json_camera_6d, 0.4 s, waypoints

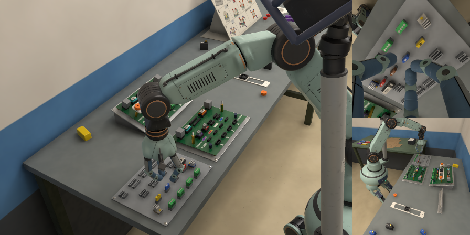R -41 163 1030, 6 81 59, -93 -18 33, 15, tips 0 -32 146, 7 3 146, -7 3 146. Base. Camera 820, -6 -81 -59
{"arm": {"position": [-0.041, 0.163, 1.030], "rotation": [-0.374, 0.562, -0.738, -0.926, -0.178, 0.333], "gripper": 0.015, "thumb": [0.000, -0.032, 0.146], "index": [0.007, 0.003, 0.146], "middle": [-0.007, 0.003, 0.146]}, "base": [0.000, 0.000, 0.000]}

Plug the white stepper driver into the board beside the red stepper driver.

{"arm": {"position": [-0.064, 0.217, 1.009], "rotation": [-0.613, 0.484, -0.625, -0.789, -0.326, 0.521], "gripper": 0.014, "thumb": [0.000, -0.032, 0.146], "index": [0.006, 0.003, 0.146], "middle": [-0.005, 0.003, 0.145]}, "base": [0.000, 0.000, 0.000]}
